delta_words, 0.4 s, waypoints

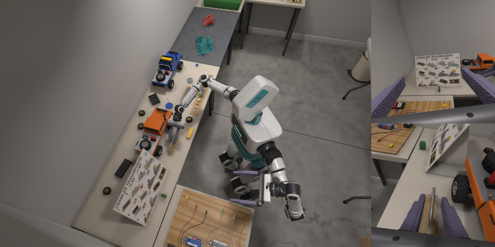R -212 1556 856, -27 58 -77, -94 0 33, 36. L 163 1133 363, -93 30 20, 20 -1 98, 128. Base. Camera 2441, -6 84 55, 100 7 0

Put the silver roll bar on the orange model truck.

R up 1 tipaway 0 close 36 L right 0 B500500500
